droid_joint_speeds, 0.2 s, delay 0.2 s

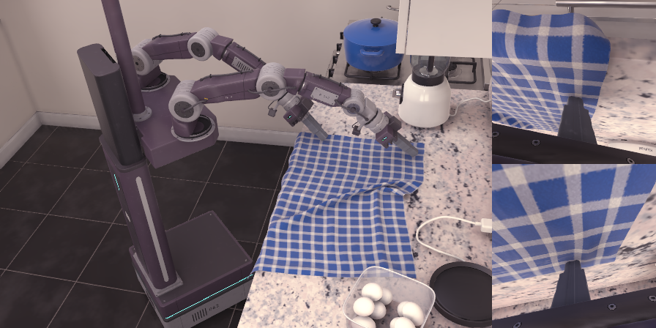R joints 40 68 46 1 20 -1, 609 -640 19, 56 -45 -69, 63 77 1, 0. L joints -58 64 54 1 16 0, 434 -403 20, 38 -61 -70, 84 54 0, 0. Torso joints 642. Camera -449 -1647 1139, 33 71 -62, 87 -49 -10

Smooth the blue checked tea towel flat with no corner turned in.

[-0.03, -0.02, 0.17, -0.25, -0.22, 0.26, 1.00, 0.00, 0.01, 0.08, -0.04, -0.12, 0.03, 1.00, 0.000]
